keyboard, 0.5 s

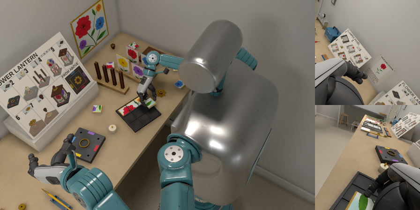R -61 1204 927, 24 93 -29, -77 0 -64, 30, tips 16 13 124, 15 71 125, 7 45 63. L -291 704 391, -23 33 92, 88 -34 34, 96, tips 15 12 123, 21 -106 124, 4 -106 125. Base. Camera 1279, -1 80 60, 100 2 0

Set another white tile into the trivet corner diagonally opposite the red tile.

R> d11 f35 s22 e1 x15
